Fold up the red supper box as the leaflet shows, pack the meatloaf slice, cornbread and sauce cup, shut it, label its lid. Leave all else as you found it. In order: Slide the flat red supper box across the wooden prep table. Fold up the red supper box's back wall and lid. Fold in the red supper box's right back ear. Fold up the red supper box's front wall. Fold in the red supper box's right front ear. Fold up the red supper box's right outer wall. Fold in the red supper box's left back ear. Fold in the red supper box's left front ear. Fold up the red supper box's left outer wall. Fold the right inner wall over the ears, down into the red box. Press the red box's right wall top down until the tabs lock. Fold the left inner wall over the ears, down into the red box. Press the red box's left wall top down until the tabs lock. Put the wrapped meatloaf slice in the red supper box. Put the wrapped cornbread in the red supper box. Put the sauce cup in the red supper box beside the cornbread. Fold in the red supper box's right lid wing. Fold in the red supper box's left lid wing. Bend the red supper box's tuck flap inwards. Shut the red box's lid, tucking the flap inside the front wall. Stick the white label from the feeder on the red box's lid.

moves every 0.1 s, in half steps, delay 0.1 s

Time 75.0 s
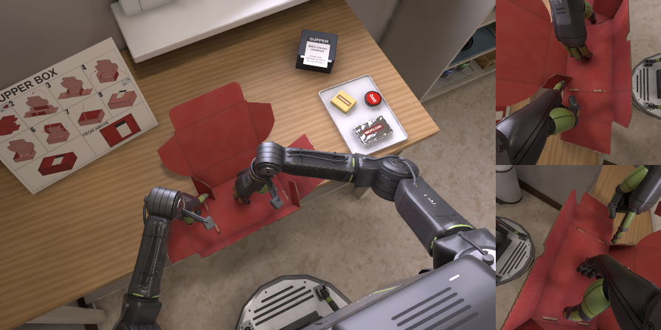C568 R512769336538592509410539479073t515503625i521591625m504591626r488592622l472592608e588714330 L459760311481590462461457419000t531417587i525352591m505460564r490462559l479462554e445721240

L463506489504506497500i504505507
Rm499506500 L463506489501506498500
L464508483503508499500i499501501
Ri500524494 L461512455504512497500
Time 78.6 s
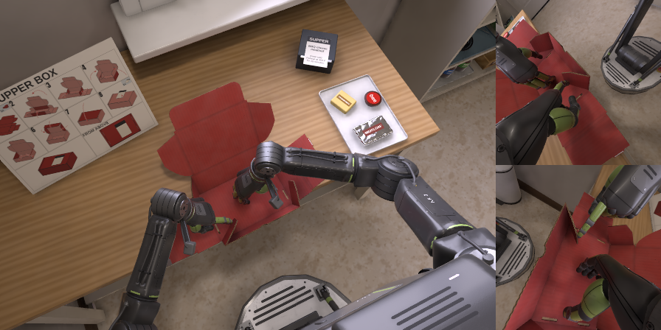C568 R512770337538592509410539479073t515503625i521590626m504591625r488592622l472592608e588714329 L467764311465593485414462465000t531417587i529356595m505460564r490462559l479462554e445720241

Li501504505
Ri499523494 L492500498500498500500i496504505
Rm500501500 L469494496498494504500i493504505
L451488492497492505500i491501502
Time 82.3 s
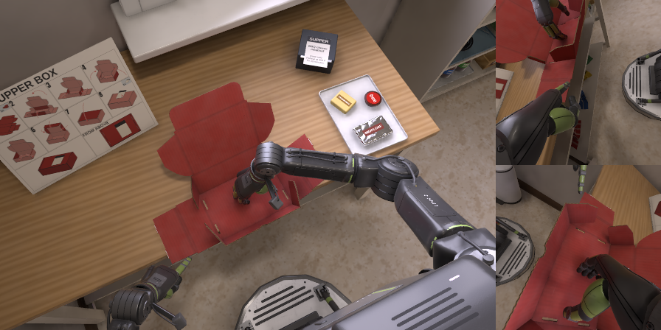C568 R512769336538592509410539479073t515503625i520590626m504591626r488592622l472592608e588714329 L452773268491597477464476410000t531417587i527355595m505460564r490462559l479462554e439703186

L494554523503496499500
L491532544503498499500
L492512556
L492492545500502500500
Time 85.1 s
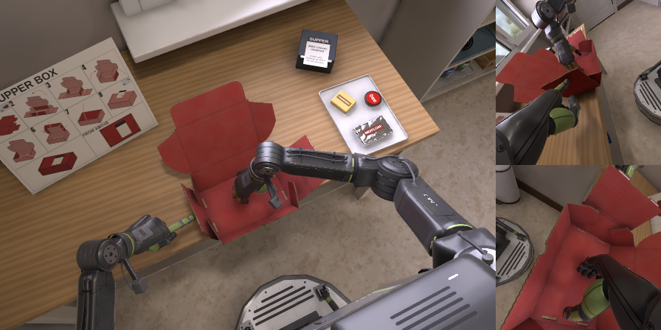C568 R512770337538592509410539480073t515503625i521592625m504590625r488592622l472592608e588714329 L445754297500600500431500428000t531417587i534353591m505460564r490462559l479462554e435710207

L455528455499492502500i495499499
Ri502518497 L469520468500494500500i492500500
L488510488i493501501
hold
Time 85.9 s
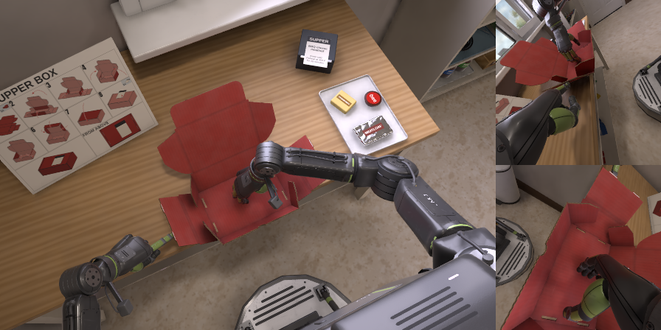C568 R512769337538592509410539480073t515503625i521592625m504590625r488591622l472592608e588714329 L437759289501600501435501424000t531417587i527356597m505460564r490462559l479462554e435707200

R507462494501500494500t500504500m500495500l500495500 L424498489518506484500
R504434497502504501500t500504500m500495500r500495500l500500499 L463498494511502492500
R505416498499510506500t500504500i500494500l499502499
R508400497498518510500t500504500l499503498
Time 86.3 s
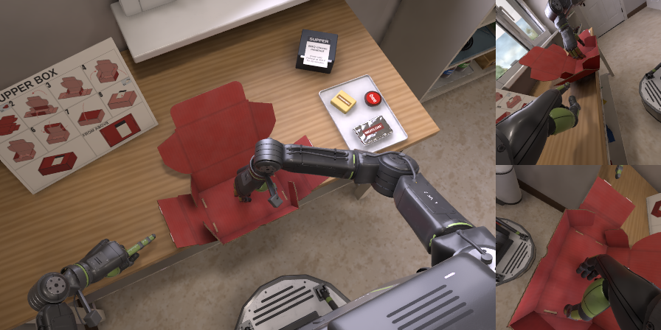C568 R513760336539592508410540482062t515508625i521587625m504584625r488585622l473583611e590711332 L425758288510599510433514427000t531417587i527356597m505460564r490462559l479462554e435708202

R529410505498516514500t500502500i500498500l499502498
R566444520498510519500t500509499i500495500m500497499r500499500
R596472531496504522500t500502500i500498500m500499500
R607486535496500522500i500499500m500501500
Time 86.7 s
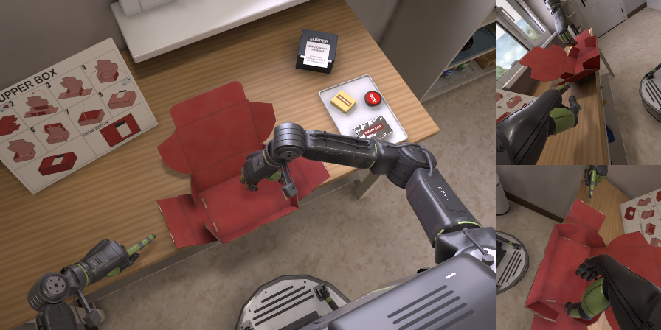C568 R522744338528596503404528491052t515514624i521581625m504581625r488583622l473584609e607709334 L425758288509599510433514427000t531417587i527356597m505460564r490462559l479462554e435708202

R611490536498500523500t500497500e636486477
R611488536498500523500t500498500m500501500
R587490527499500517500i500501500
R542496513498500508500
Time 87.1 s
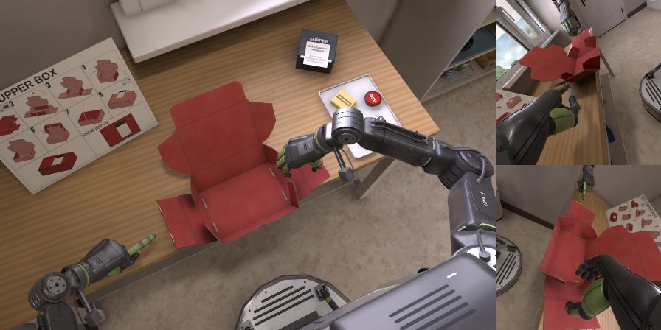C568 R544741346510599502401511490055t515512624i521581625m504582625r488582622l472584609e634705328 L426758288509599510433514427000t531417587i527356597m505460564r490462559l479462554e435708202

hold
hold
hold
hold
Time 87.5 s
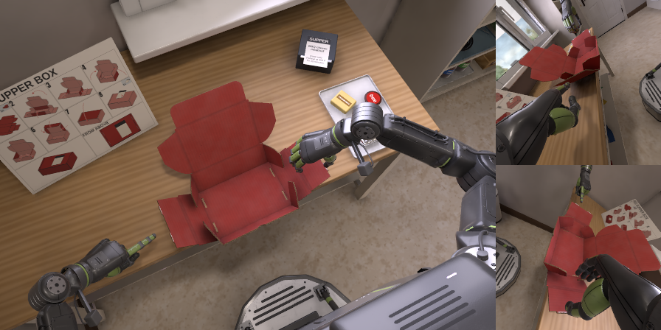C568 R547741347508600501401509490055t515512624i521582625m504582625r488582622l472584609e635705327 L426758288509599510433514427000t531417587i527356597m505460564r490462559l479462554e435708202

hold
R503502499 L504498497
hold
R503502499
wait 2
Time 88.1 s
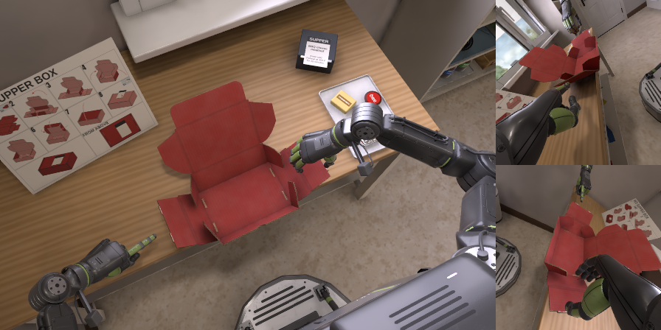C568 R547741347509600501401509490055t515512624i521582625m504582625r488582622l472584609e635705327 L426758288509599510433514427000t531417587i527356597m505460564r490462559l479462554e435708201

Lt499512514i499511510m500502513r500503513l501503509
Lt490557537i494549529m499479551r498485550l500499536
Lt488584536i495535524m499437559r494438562l496470553
Lt487574522i496519511m499434544r496436547l489436540
Lt492546503i499502502r499450515l493435513
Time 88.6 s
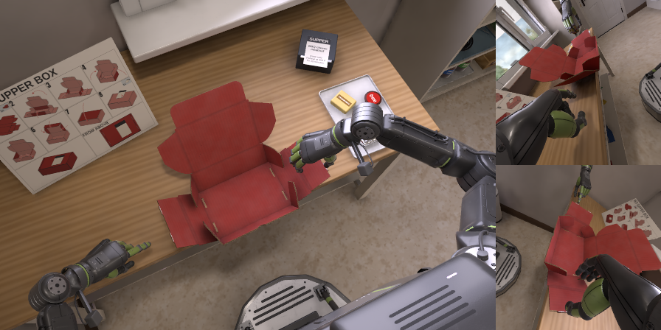C568 R547741347509600501401509490055t515512624i521582625m504582625r488582622l472584609e635705327 L426758288509599510433514427072t520489627i521393623m504411626r486416623l472437609e435708201

Lt495522497m500482500r502483499l499463496
Lt498512497r501489498l501487494
Ll501494497
hold
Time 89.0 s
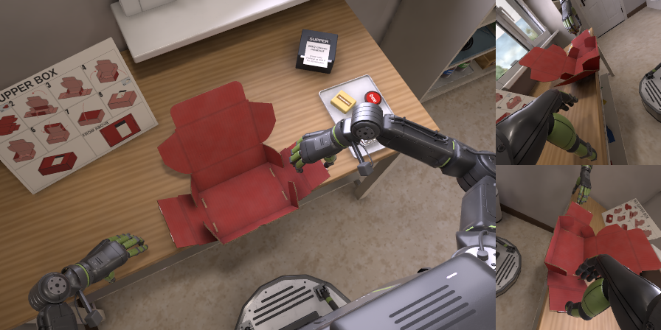C568 R547741347509600501401509490055t515512624i521582625m504582625r488582622l472584609e635705327 L426758288509599510433514427096t515511624i521396625m504394626r488397622l472399604e435708201

R504500502 L504496500t500492501i500504501m500505500r500505500l500502501
R518502508499504513500 L522476510499486502500t500488502i500512501m500512500r500512500l500509505
R534504518499508526500 L545450521496472503500t500485501r500512500l500510505
R544504523501510531500 L559436525496466503500t500488500i500507499m500511500r500512500l500511504
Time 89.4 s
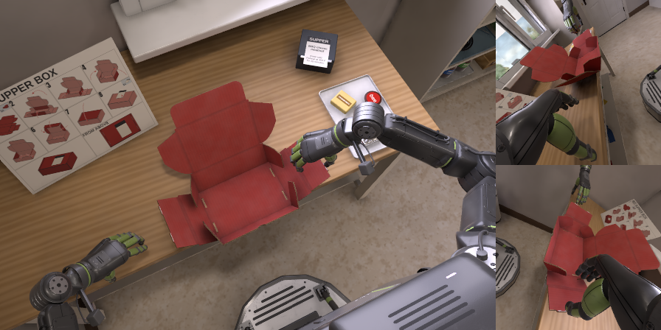C568 R549741349502600500400502492055t515512624i521582625m504582625r488582622l472584609e642704324 L429755290508599510439512422085t515503625i521405627m504401626r488403622l472403606e434705198

R546504524500510533500 L562438529496464503500t500490500i500507499m500511500r500512500l501510503
R544506525500510533500 L569456532496462503500t500488500i500509500m500512500r500512500l500511501e496488494
R542506524501510531500 L579478534497464501500t500487500i500511500m500512500r500512500l500512500e504514511
R542508524501512531500 L591496538498464499500i500511500m500512500r500506500e513540524
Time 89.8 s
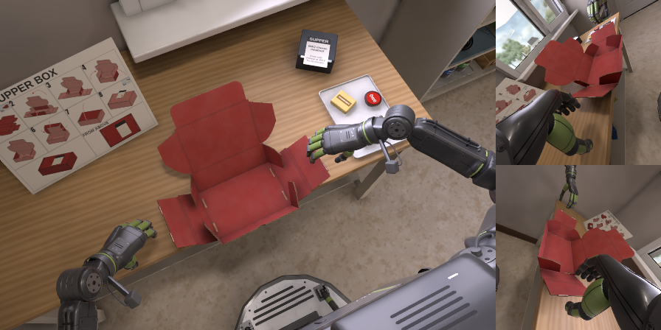C568 R557742354478597501402478500055t515512624i521582625m504582625r488582622l472584609e655701314 L443743296503600508462508408059t515489625i521415626m504415626r488417622l473417610e433702197

R542508524501512531500 L599504539500464500500t500498500i500509500m500505500r500505500e524564538
R542506524501510531500 L599506539502464501500t500498500m500505500r500504500e539582553
R539506520501510531500 L599508539502462501500t500498499i500502499m500502499
R525506514500506520500 L598510537502464501500t500490498i500504499m500504499
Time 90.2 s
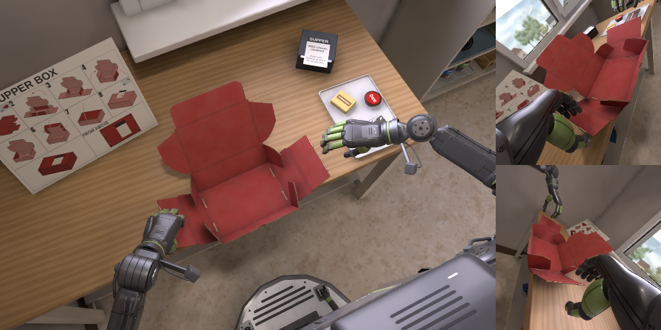C568 R566743360455589504411455508055t515512624i521582625m504582625r488582622l472584609e660703304 L464744305501600508488508401043t515483625i521425626m504424626r488424622l472423609e442719209

L599510535502464501500t500498500i500502500m500501500
R500500500 L598518521504466502500t500495500i500504500m500502500
L601526505506468501500t500504501i500498500m500499500
L601530496506470501500
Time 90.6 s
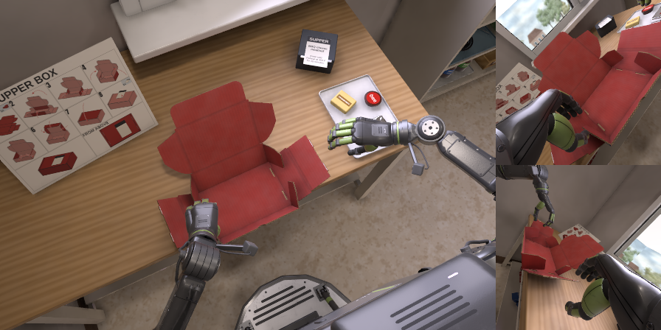C568 R568743361450587505414450509055t515512624i521582625m504582625r488582622l472584609e660704303 L486747311498599510515510402034t515477624i521429625m504427625r488425622l472423609e460736221

R499500497502500501500 L595530496507474503500m500499500
L559540497505484503500
L519552498502494501500
L498558499
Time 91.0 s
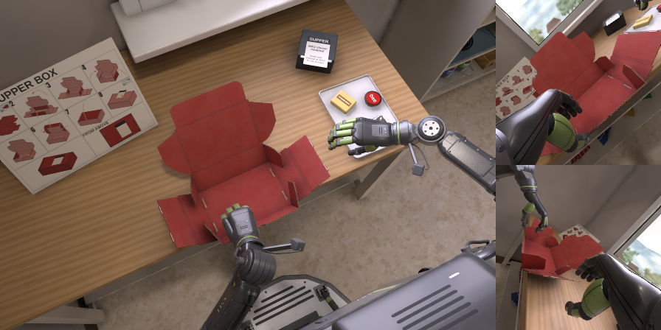C568 R568743361450586505414450509055t515512624i521582625m504582625r488582622l472584609e660705303 L503755311496599513530514406040t515480624i521426625m504426625r488425622l472423609e474743221

L496556498
L499538497
hold
hold
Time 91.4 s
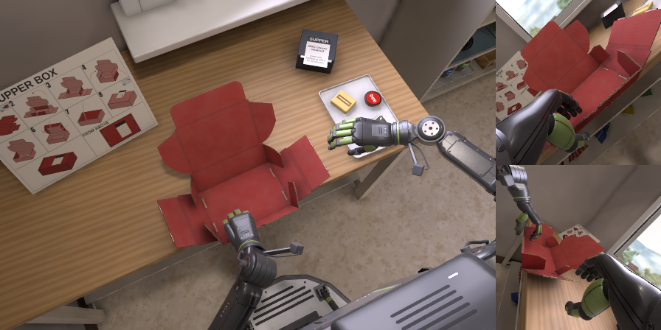C568 R568743361450586505414450509055t515512624i521582625m504582625r488582622l472584609e660705303 L502765311496599513530514406040t515480624i521426625m504426625r488425622l472423609e474743217

hold
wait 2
R498500499 L496500498
hold
hold
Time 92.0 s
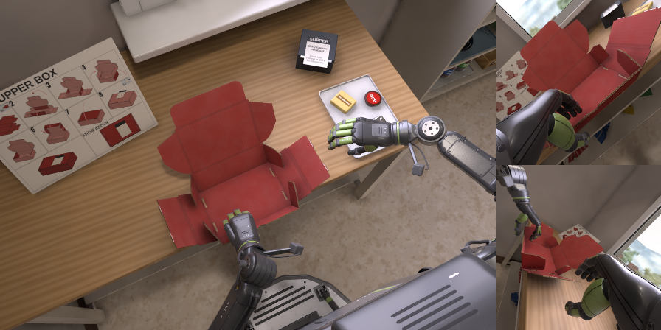C568 R567743361450586505414450509055t515512624i521582625m504582625r488582622l472584609e660705303 L502765310496599513530514406040t515480624i521426625m504426625r488425622l472423609e474742217

hold
Lt500495500i500504500m500504500r500505500l500505500
hold
Lt500495500i500504500m500504500r500505500l500505500
Lt500496500i500504500m500504500r500505500l500505500
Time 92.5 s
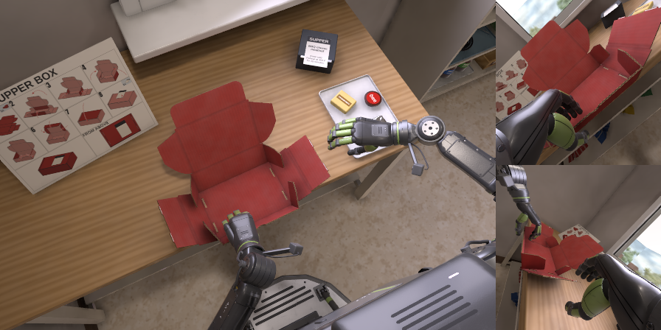C568 R567743361450586505414450509055t515512624i521582625m504582625r488582622l472584609e660705303 L502765310496599513530514406031t516476624i521430625m504429625r488430622l472428609e474742217

Lt499496500i500504500m500504500r500505500l500505500
Lt499496500i500504500m500504500r500505500l500505500
Lt500496500i500504500m500504500r500505500l500505500
Lt500495500i500504500m500504500r500505500l500505500
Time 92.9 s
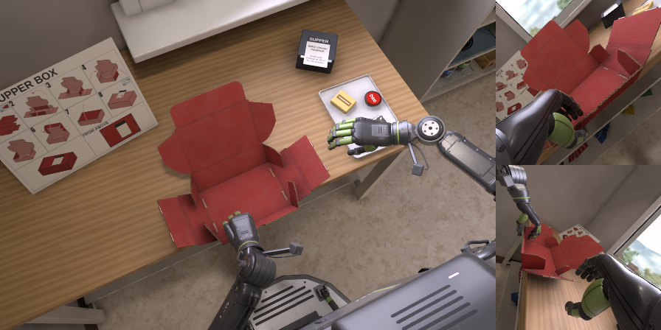C568 R567743361450586505414450509055t515512624i521582625m504582625r488582622l472584609e660705303 L502765310496599513530514406022t515471624i521434625m504434625r488436622l472434609e474742217

Li500504500m500504500r500505500l500505500
Lt500495500i500504500m500504500r500505500l501505500
Lt500495500i500504500m500504500r500505500l501505500
Lt500495500i500504500m500504500r500505500l500505500
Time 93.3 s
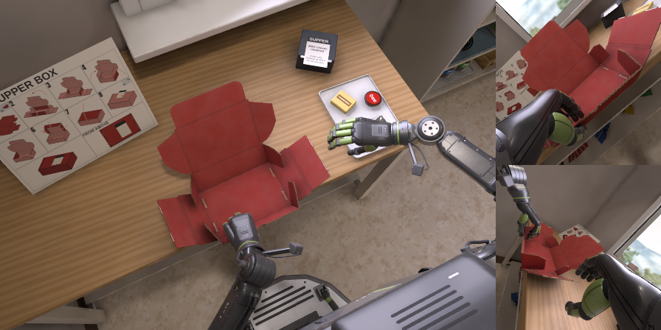C568 R567743361450586505414450509055t515512624i521582625m504582625r488582622l472584609e660705303 L502765310496599513530514406012t515466625i521439625m504439625r488442622l473440609e474742217

Lt500495500i500504500m500505500r500505500l500505500
Lt500495500i500504500m500505500r500505500l500505500
Lt500495500i500504500m500505500
Li500505500m500505500
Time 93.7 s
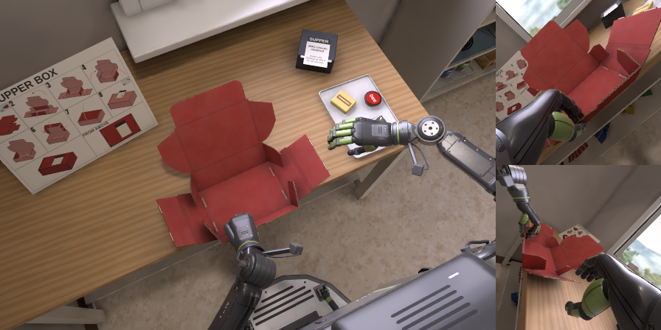C568 R567743361450586505414450509055t515512624i521582625m504582625r488582622l472584609e660705303 L502765310496599513530514406002t515461625i521443626m504445625r488448622l472446609e474742217

Lt500500499i501500500m500505500
L498502499t501488496i500505498m500501499r500501500l500501500
Lt502477490i499510495m500503497
Lt503469486i499514494m500505496
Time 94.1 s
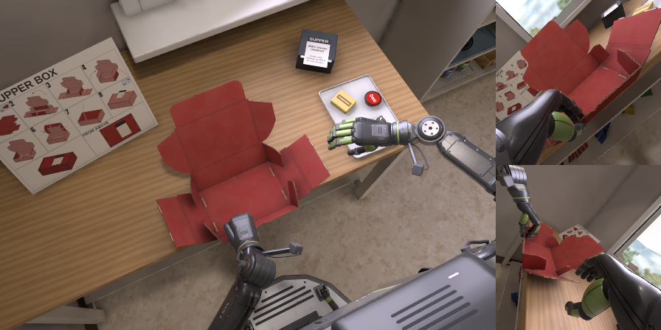C568 R567743361450586505414450509055t515512624i521582625m504582625r488582622l472584609e660705303 L502765311496599514530514406000t515459624i521444625m504446625r487449622l472447609e474742217

Lt503472487i499515494m500507496r501505498
Lt503474488
hold
L494502508
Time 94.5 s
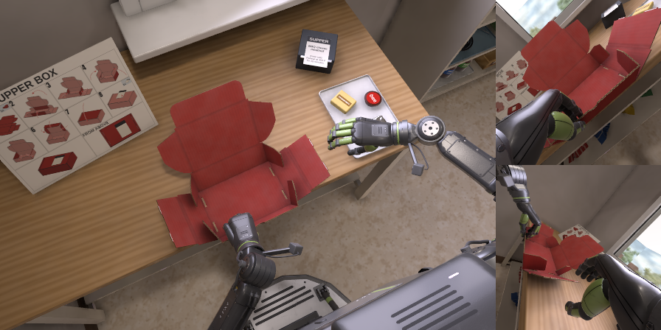C568 R567743361450586505414450509055t515512624i521582625m504582625r488582622l472584609e660705303 L502765311496599514530514406000t516458624i521444625m503446625r488449622l472448609e474742217

L487502523e489496524
R498500499 L482502534
L479504536500502500500
L483510527
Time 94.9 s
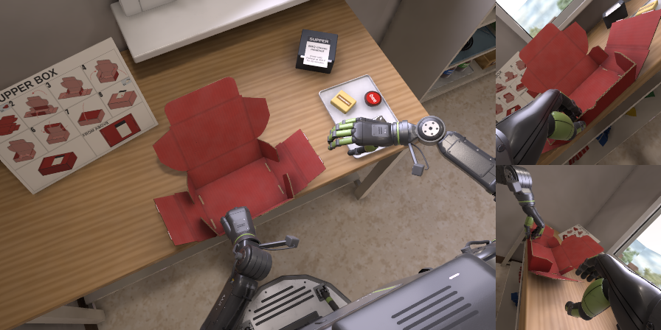C568 R567743361450586505414450509055t515512624i521582625m504582625r488582622l472584609e660705303 L499764317496599514529514406000t516458624i521444625m503447624r488450622l472448609e472742222

L490518511
L496520503
hold
L496520500t503473487i499514494m501505498r500502499
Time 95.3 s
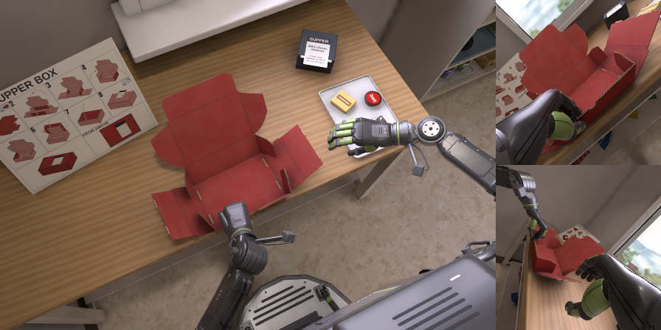C568 R567743361450586506414450509055t515512624i521582625m504582625r488582622l472584609e660705303 L498765318496599515529516406000t516458624i521445625m504447624r488451621l472448609e472741223

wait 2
R498514499499500502500 L494520504
R496534498500500504500 L491520509
R496548498501500507500 L490520513
R496552500500500509500e483536485 L489520515
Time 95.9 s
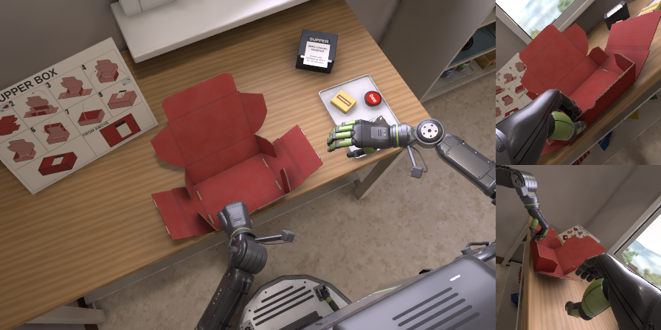C568 R567749360447585506416447509055t515512624i521582625m504582625r488582622l472584609e658710301 L497764320496599515529516406000t516458624i521445625m504448624r488451621l472448609e471741224

R495558497500498509500 L488522516
R492564498501496507500 L488522516
R482556496499490506500 L490522511
R467538489498482508500 L494520504
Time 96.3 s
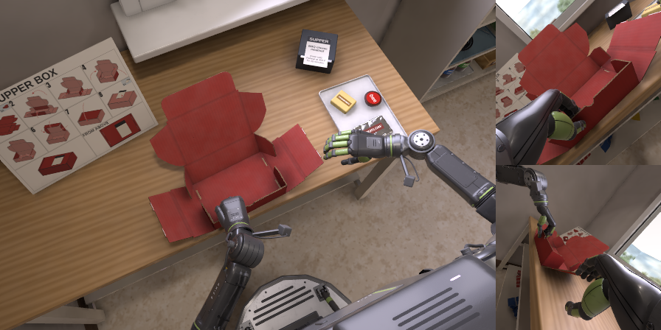C568 R566760360442582505419442507055t515512624i521582625m504582625r488582622l472584609e651719299 L496764323496599515529515406000t517456623i521443625m504447624r487450622l472448609e471741226

R452510484500474509500
R440488481499468506500
R448492480499474502500
R472494494501488498500
